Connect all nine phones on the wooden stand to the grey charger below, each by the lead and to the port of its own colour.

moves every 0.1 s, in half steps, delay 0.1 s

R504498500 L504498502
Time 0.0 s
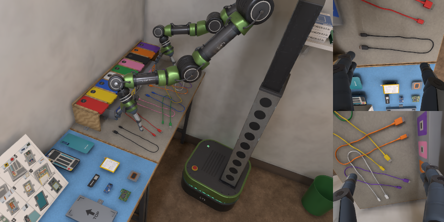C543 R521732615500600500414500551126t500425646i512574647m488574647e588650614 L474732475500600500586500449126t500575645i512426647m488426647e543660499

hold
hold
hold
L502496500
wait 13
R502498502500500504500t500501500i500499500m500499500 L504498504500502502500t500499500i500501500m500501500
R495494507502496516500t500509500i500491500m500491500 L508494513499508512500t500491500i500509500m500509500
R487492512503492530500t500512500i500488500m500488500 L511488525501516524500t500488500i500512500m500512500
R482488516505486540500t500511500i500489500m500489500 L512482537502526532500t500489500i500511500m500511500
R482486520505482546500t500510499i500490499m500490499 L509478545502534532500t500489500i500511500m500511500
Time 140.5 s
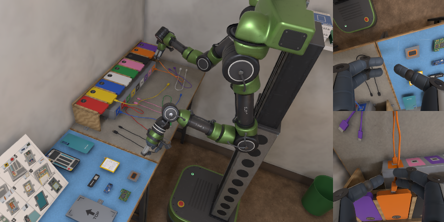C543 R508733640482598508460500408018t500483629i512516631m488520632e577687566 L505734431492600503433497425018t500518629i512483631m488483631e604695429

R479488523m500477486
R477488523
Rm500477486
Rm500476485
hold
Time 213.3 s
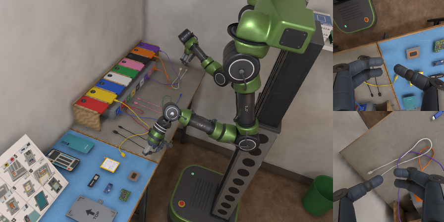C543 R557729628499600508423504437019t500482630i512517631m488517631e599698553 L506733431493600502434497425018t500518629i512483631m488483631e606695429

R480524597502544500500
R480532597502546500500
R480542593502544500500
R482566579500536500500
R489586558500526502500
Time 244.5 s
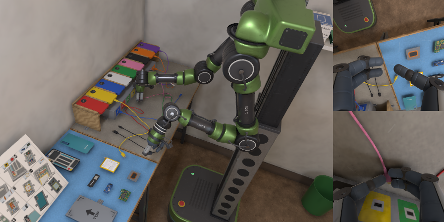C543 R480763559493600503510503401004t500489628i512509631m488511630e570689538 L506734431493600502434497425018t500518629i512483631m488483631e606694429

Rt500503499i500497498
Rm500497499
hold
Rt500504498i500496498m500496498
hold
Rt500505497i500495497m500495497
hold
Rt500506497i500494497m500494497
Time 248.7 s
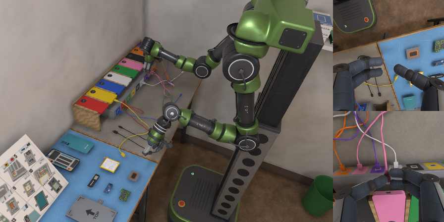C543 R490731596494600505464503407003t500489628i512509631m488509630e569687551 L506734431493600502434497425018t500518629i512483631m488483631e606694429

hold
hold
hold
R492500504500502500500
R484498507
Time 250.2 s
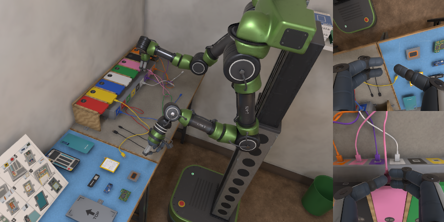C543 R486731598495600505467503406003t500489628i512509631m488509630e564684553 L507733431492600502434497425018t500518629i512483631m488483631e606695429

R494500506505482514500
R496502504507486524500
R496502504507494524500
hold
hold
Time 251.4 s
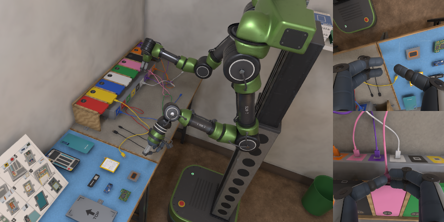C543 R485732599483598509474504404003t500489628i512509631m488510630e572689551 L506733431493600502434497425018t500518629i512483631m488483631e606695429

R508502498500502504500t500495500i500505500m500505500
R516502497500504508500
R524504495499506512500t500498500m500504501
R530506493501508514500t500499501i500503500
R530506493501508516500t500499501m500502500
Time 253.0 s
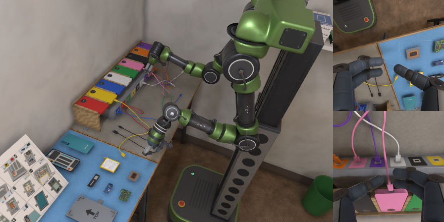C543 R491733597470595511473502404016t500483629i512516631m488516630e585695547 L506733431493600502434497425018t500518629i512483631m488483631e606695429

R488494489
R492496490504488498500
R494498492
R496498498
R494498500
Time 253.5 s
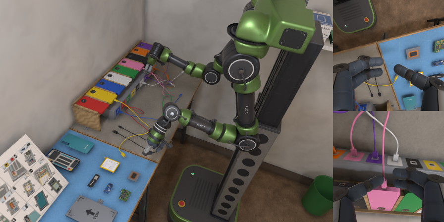C543 R489733595470595511483506402016t500483629i512516631m488516630e584695547 L506734431493600502434497425018t500518629i512483631m488483631e606695429

R494498502
R492494502496502490500
R488490499493504480500t500500501
R484490497493506480500
R482492495495508488500
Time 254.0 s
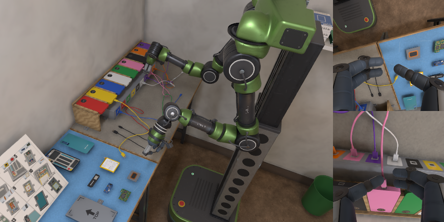C543 R489732596477597509482505402016t500483629i512516631m488516630e579692548 L507733431492600502434497425018t500518629i512483631m488483631e606695429

R478494495498510496500
R476494495500510500500
R476494497
R474492499500502502500t500502499
Rt500503498
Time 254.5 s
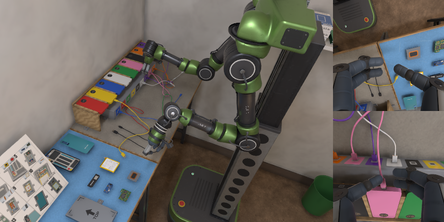C543 R488733595482598509475505403018t500481631i512516631m488516630e575691549 L507733431492600502434496425018t500518629i512483631m488483631e606695429

Rt500504498
hold
Rt500505498
hold
R476492499502496504500t500506497
hold
Rt500507497
R474490497
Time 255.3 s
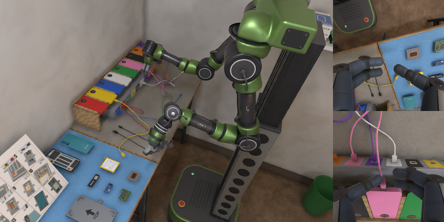C543 R488733595482598509474504404018t500481630i512516631m488516630e574690549 L507733431492600502434496425018t500518629i512483631m488483631e606695429

R474490495t500507497
hold
Rt500508496
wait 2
R470490497
R468490497t500509495
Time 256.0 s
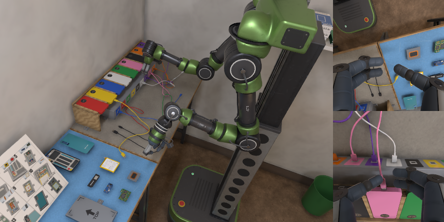C543 R488733595483598509473504404018t500481630i512516631m488516630e574690549 L507733431492600502434496425018t500518629i512483631m488483631e606695429

hold
hold
Rt500509495
Rt500510495
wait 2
R466488496
R464488498t500510495
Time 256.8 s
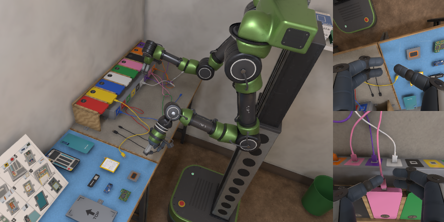C543 R488733595483598509473504404017t500482630i512516631m488516630e574690549 L507733431492600502434496425018t500518629i512483631m488483631e606695429

R462488498
Rt500510495
Rt500510495
hold
hold
R460488498t500510495
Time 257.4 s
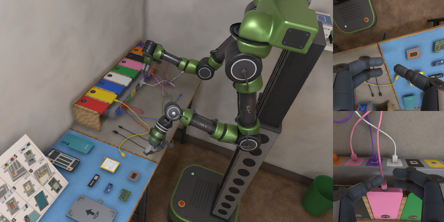C543 R488733596483598509473504404016t500483630i512516631m488516630e573690549 L507733431492600502434496425018t500518629i512483631m488483631e606695429

R458488498
hold
Rt500510495
hold
hold
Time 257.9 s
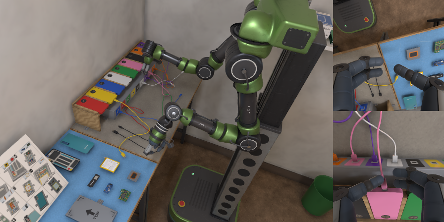C543 R488733596483598509473504404016t500483630i512516631m488516630e573690549 L508733431492600502434496425018t500518629i512483631m488483631e606695429

R456486498
R452486500
hold
hold
Rt500510495
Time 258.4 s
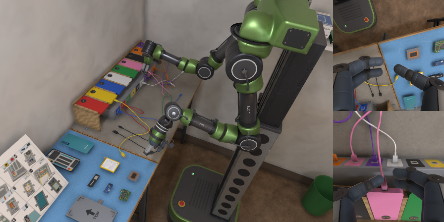C543 R488734596483598509472504404016t500483630i512516631m488516630e572689550 L508733431492600502434496425018t500518629i512483631m488483631e606695429

hold
hold
R480490505502496502500
R502494510500500500500
R508492508
R508488504500500500500
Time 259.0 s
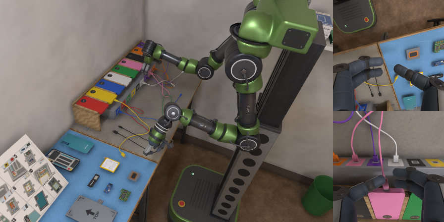C543 R488733597484598509471504404011t500488628i512516631m488516630e574690550 L507733431492600502434496425018t500518629i512483631m488483631e606695429

R510484500500506504500t500504497
R514484499500514510500t500502498
R518488497499520514500t500500499
R522494497499524514500t500496502
R516498499t500493504
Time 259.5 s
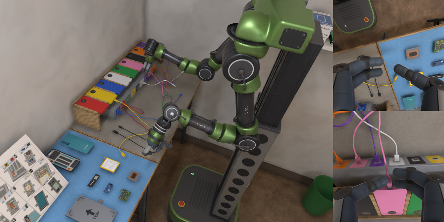C543 R491731597478597510462501408009t500490626i512516631m488516630e577692549 L506734431493600502434497425018t500518629i512483631m488483631e606694429

R510498500
R506498500500504502500t500496502
Rt500498501
hold
hold
hold
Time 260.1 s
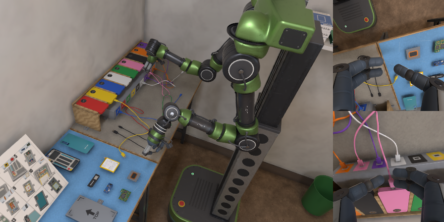C543 R492731597477597511458500409016t500483629i512516631m488516630e579692549 L506734431493600502434497425018t500518629i512483631m488483631e606695429

R498502498504488506500
R496506496510478510500
R496510496513470515500
R496510494515468517500
R494510494515468517500
R494508494515470517500
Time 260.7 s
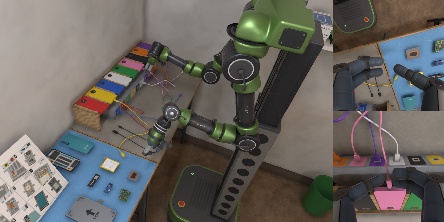C543 R491733597467594513473504404016t500483629i512516631m488516630e587696546 L506734431493600502434497425018t500518629i512483631m488483631e606694429

R494506494511478513500
R494502494
hold
R496500498
R496500500
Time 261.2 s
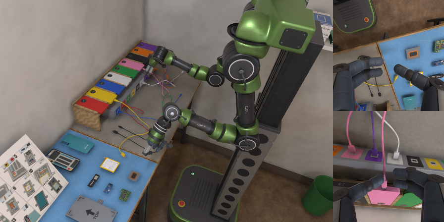C543 R489734595460590515484509402016t500483629i512516631m488516630e591697545 L506733431493600502434497425018t500518629i512483631m488483631e606695429

R494498502
R496494502496500492500
R494490502495500486500
R494488500493500478500
R492488500491500476500
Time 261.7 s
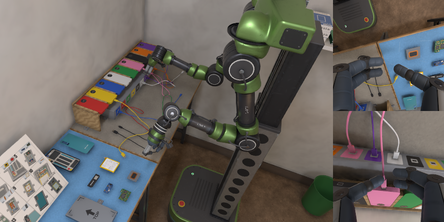C543 R489734596464592513484508402016t500483629i512516631m488516630e586696546 L507733431492600502434497425018t500518629i512483631m488483631e606695429

R490488498491500476500t500499500
R490486498491502476500
R486488497493506484500
R482490495496510492500
R478492495500514498500t500501500
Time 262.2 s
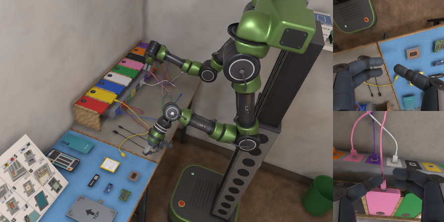C543 R489733596480598508482504402017t500482630i512516631m488516630e577692549 L507733431492600502434496425018t500518629i512483631m488483631e606695429

R476492493500512500500
R474492495500508502500
R472492497t500503499
R474492499502500502500t500505498
hold
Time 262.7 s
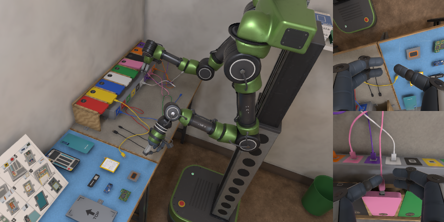C543 R485732595481598509475504403017t500482630i512516631m488516630e573690549 L507733431492600502434496425018t500518629i512483631m488483631e606695429

hold
Rt500500499
Rt500499500
hold
Rt500499501
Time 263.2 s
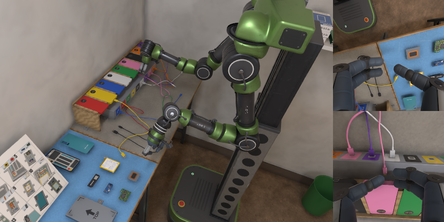C543 R484732595481598510475505403015t500484629i512516631m488516630e573690549 L507733431492600502434497425018t500518629i512483631m488483631e606694429

hold
R504500498t500498500i500501499m500501500
R522500493498500498500
R541504490498502496500t500499500i500501500
R544524500495506486500
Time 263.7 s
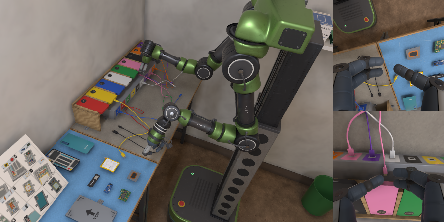C543 R486732594482598509475504403018t500482629i512517630m488517630e575691548 L506734431493600502434497425018t500518629i512483631m488483631e606694429

R536548512491510478500
R517570519491508478500
R501578516
R496570510
R496554504500502498500
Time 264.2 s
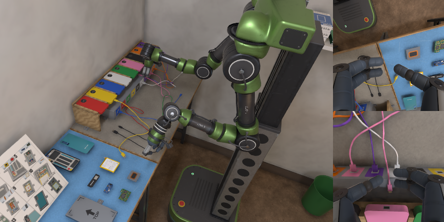C543 R490744596494600505472503404018t500482629i512517631m488517630e571689551 L506734431493600502434497425018t500518629i512483631m488483631e606695429

R500530500
hold
hold
Rt500504500i500496500m500496500
Rt500505500i500495500m500495500
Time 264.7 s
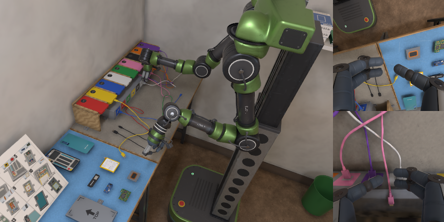C543 R490749597494600505471503404018t500482629i512517631m488517630e570688551 L506733431493600502434497425018t500518629i512483631m488483631e606694429

Rt500505500i500495500
Rt500505500i500495500m500495500
Rt500505500i500495500m500495500
Rt500505500i500495500m500495500
Rt500505500i500495500m500495500
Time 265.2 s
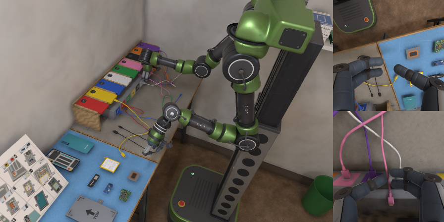C543 R490749597494600505471503404003t500490629i512510631m488509630e570688551 L506733431493600502434497425018t500518629i512483631m488483631e606694429

Rt500505500i500495500m500495500
Rt500505500i500494500m500495500
Rt500501499i500494499m500494499
Rt500503498i500498498m500498498
Rt500506496i500497497m500496497
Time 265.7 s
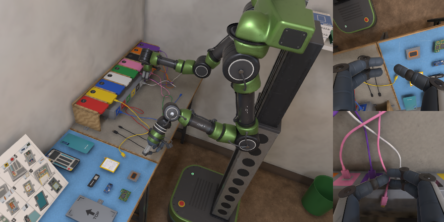C543 R490749597494600505471503404000t500491631i512505632m488506632e570688551 L506734431493600502434497425018t500518629i512483631m488483631e606694429

Rt500507496i500497497m500496497
hold
hold
hold
hold
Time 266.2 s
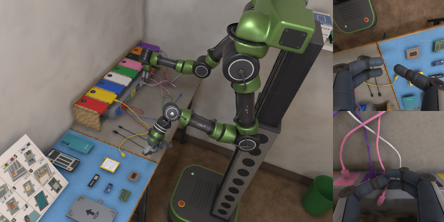C543 R490749597494600505471503404000t500493630i512505631m488506631e570688551 L506733431493600502434497425018t500518629i512483631m488483631e606694429

R514492493500498500500
R529482485500496500500
R543472472500492500500
R552462464500490500500
R550460452500484500500
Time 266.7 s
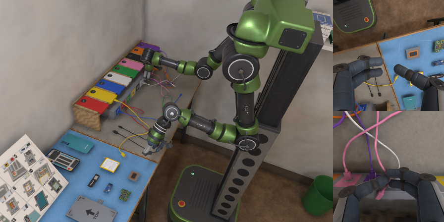C543 R494746594494600505473503404000t500493630i512505631m488506631e577692548 L506734431493600502434497425018t500518629i512483631m488483631e606694429

R545464442500478500500
R535478432500472500500
R529492427500468498500
R522508423500466498500
R517520425500466500500
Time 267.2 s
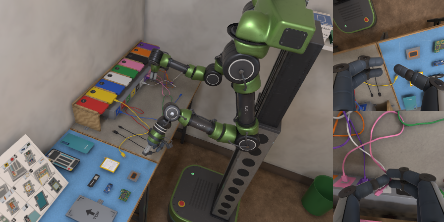C543 R502741581494600505490504401000t500493630i512505631m488506631e589697542 L506733431493600502434497425018t500518629i512483631m488483631e606695429

R515534429498468500500
R513544435498470500500
R511554442498474500500
R510562450500478500500
R510568458500484502500
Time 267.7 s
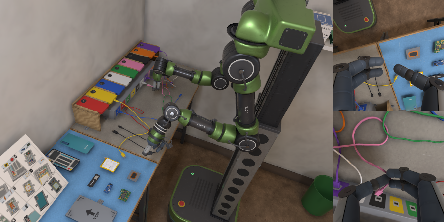C543 R504749567493600503512503401000t500493630i512505631m488506631e597699539 L506733431493600502434497425018t500518629i512483631m488483631e606695429

R514570467500490502500
R515564477
R515554487
R510534492500498500500t500501498i500501499m500500499
Rt500493499i500508500m500507499
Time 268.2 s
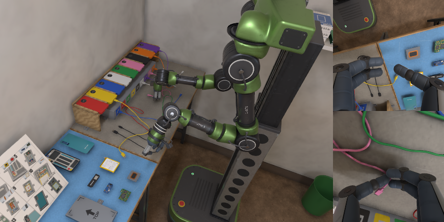C543 R507763562493600502518504402000t500493630i512505631m488506631e600699538 L506734431493600502434497425018t500518629i512483631m488483631e606695429

Rt500488499i500513500m500512499
R502500500t500487500i500513500m500512500
Rt500489501
Rt500492501i500506501m500503501
Ri500504501m500501500
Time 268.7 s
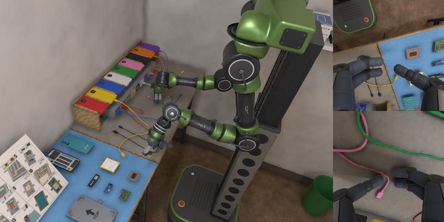C543 R507764562493600502519504402021t500480629i512518630m488518630e600699538 L506734431493600502434497425018t500518629i512483631m488483631e606695429

R502498500i500501501
R502488500t500501499m500499499
R502476500t500505498i500497499m500497499
R502466500i500497499
R504464500
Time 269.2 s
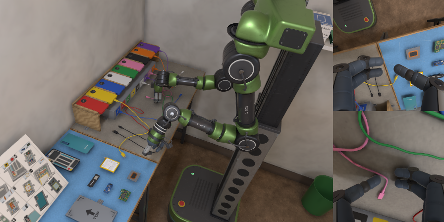C543 R507762562493600502519504402021t500480628i512518630m488517630e600699538 L506734431493600502434497425018t500518629i512483631m488483631e606695429

R502472500t500500502i500501501m500502501
R502484500t500499502
hold
hold
hold
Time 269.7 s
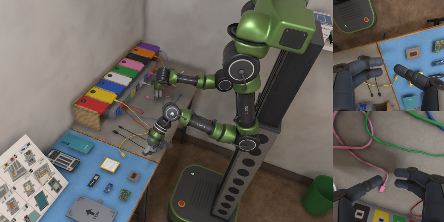C543 R507758562493600502519504402021t500480629i512518631m488518631e601699538 L506734431493600502434497425018t500518629i512483631m488483631e606695429

R488498501500514500500t500501500i500499500m500499500
R474500505500526500500t500503498i500497499m500497499
R462500508500536500500t500501500i500499500m500499500
R458502508500540500500t500503499i500498499m500498499
R458502508500542500500t500500501i500499500m500499500
